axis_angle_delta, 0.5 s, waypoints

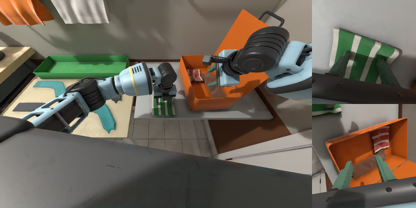R 550 -168 988, 51 9 -86, 84 18 52, 50. L 522 22 796, 0 0 -100, 26 -97 0, 60. Base. Head 9 57. Camera 181 11 1300, 53 9 -84, 16 -99 0

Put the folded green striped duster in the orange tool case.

right position: 0.0 0.0 0.0; rotation: -0.06 0.78 0.62 0.9
left position: -1.3 -0.2 -0.1; rotation: -0.16 0.99 -0.01 3.8; gripper: 6.0
base: 0.0 0.0 0.0
head: 0.0 -0.1
